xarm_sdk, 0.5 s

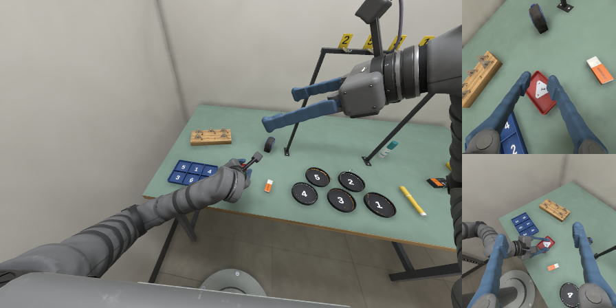R 421 -86 399, 49 65 -58, 83 -55 8, 124. L 505 -16 78, 75 -21 -62, -61 -59 -54, 32. Camera 100 7 577, 69 6 -72, 8 -100 0
right.set_servo_cartesian([421.0, -86.5, 399.4, 171.8, -54.2, 63.2])
right.set_gripper_position(850)
left.set_servo_cartesian([505.1, -16.3, 77.7, -139.3, -34.5, -72.1])
left.set_gripper_position(222)

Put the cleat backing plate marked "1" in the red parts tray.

left.set_servo_cartesian([500.8, -16.3, 150.6, -139.6, -34.6, -72.1])
left.set_gripper_position(671)
